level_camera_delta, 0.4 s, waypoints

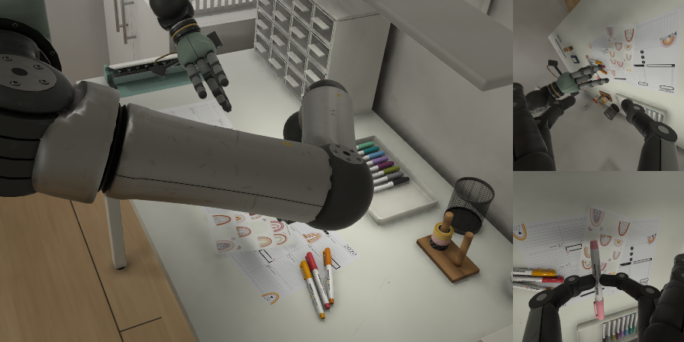R 84 835 880, -16 96 24, -48 -29 83, 4, tips 0 -13 128, 23 103 129, 0 9 130, -23 101 131. L -24 703 1039, 52 60 -61, 11 66 74, 69, tips 0 44 145, 23 -103 129, 0 -43 147, -23 -103 129. Camera 941, 4 65 76, 100 -6 0

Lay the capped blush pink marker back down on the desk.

R496518499482576504496t500512493i500500500m500481487r500502498 L500500500500500500501t500501500i500500500m500500500r500499500
